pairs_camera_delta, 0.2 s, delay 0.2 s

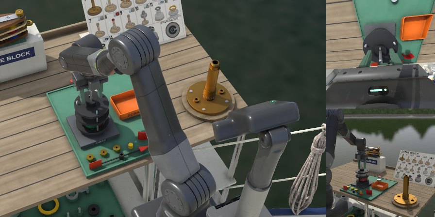R -246 -41 1859, -6 65 76, 89 -31 34, 52. Base. Camera 1580, 6 -65 -76

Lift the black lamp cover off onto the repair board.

position x=-1 y=+14 z=+16 rotation rx=-0.2 ry=-0.3 rz=+0.3 grip=-40 | base forward=+0 left=+0 turn_left=+0.0
